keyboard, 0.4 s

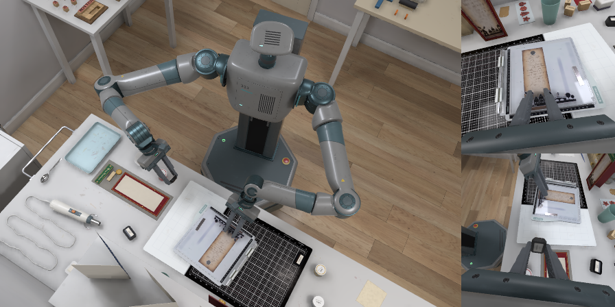R -178 1531 694, 40 87 -30, -59 0 -81, 35. L 71 1637 504, -31 85 -42, -81 0 59, 30. Base. Camera 1676, 4 88 47, 100 -4 0

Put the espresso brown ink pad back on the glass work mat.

R> d29 r4 s48 k6 q1 l8 x9 L> a9 r51 s13 i8 q1 j13 z8
